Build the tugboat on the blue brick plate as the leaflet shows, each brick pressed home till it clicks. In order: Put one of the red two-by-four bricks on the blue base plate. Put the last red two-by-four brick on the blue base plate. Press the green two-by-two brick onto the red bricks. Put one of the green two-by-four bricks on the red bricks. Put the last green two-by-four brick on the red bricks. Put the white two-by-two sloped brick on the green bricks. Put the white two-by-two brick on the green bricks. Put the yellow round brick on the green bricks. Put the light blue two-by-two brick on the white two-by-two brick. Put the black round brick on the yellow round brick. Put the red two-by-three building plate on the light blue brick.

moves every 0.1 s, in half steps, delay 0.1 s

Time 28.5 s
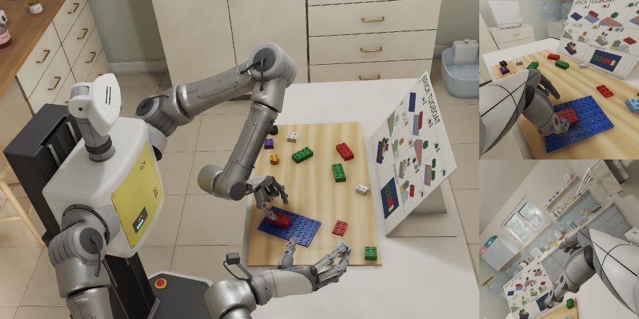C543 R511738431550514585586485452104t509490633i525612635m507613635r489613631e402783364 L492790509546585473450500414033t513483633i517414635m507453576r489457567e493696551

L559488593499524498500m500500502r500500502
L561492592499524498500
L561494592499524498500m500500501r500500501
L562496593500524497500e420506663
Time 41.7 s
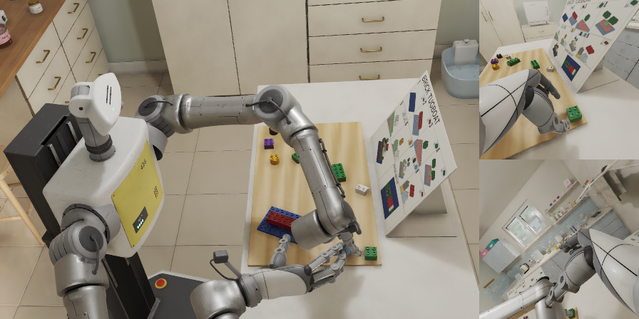C543 R507721419550514585586485452104t509490633i525612635m507613635r489613631e400771358 L541788472549587494488500401034t513484634i516415635m507453580r489456571e494714525

hold
L517520500502500499500t501497500i500503500
L533540498502502499500t501496500i500505500
R500498503 L536548499t501496500i500505500
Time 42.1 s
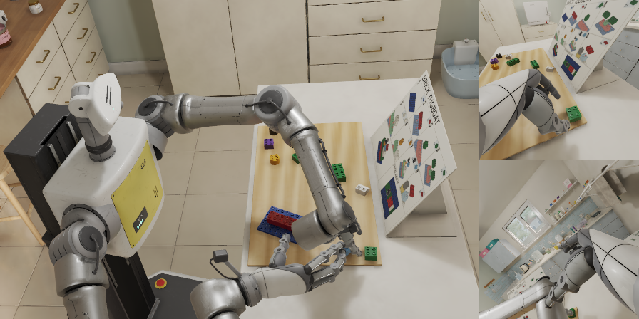C543 R507720420550514585586485452104t509490633i525612635m507613635r489613631e400771358 L542790472550587494488500401033t513483634i516415635m507453580r489456571e494715524

L529540499t501496500i500505500
L516526501i500505500
L506512501t501496500i500505500
Lt501496500i500505500
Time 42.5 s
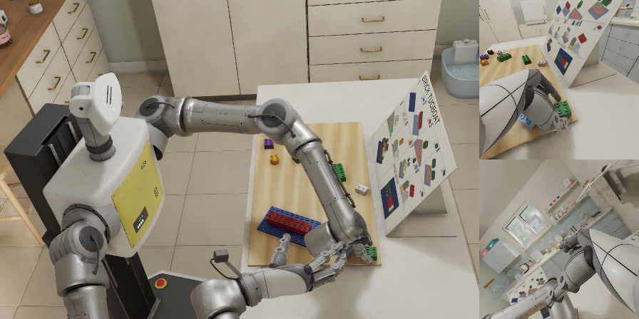C543 R507721420550514585586485452104t509490633i525612635m507613635r489613631e400771358 L549799471549587494488501401024t514478634i517422635m507453580r489456571e495722522

Lt501496500i500505500
Lt501496500i500505500
Lt501495500i500505500
Lt500499500i500501500
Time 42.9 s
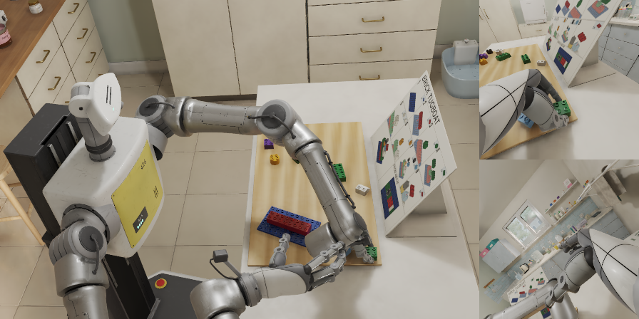C543 R507720420550514585586485452104t509490633i525612635m507613635r489613631e400771358 L549799471550587494487500401017t515474634i517428636m507453580r489456571e495723522

Lt501486497i502513496m500500498r500500499
Lt503473491i504526490m500500496r500500497
Lt504464486i506534485
L498496504t503465486m500500497r500500497
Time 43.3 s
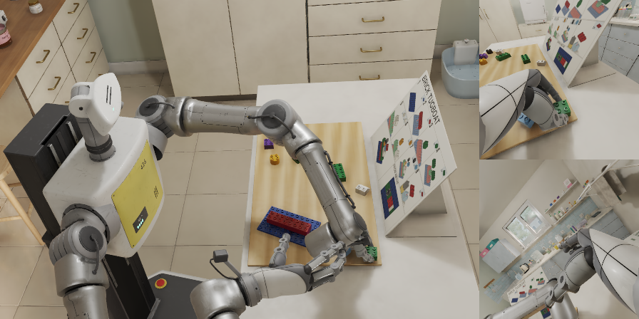C543 R507720420550514585586485452104t509490633i525612635m507613635r489613631e400771358 L549799471550587494487500401014t515471634i517430635m507453577r489456569e495723522

L495478504t504465486i507535485m500500497r500500497
L489460508t504465486m500500497r500500497
L470446519500506500500t504465486m500500497r500500497
L447444533500512500500t504465486i507535484m500500497r500499497
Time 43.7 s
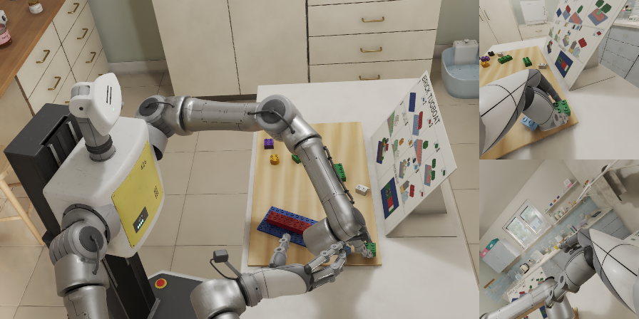C543 R507721420550514585586485452104t509490633i525612635m507613635r489613631e400771358 L547794472550587494487500401013t515471634i516430635m507453574r489456565e495720523

L428452544500514500500t504465486m500500497r500499497
L417462550500516500500t503465486m500500497r500499497
L413472550501516502500t503465486m500499497r500499498
L411480551501514502500t503465486r500499499e493458542
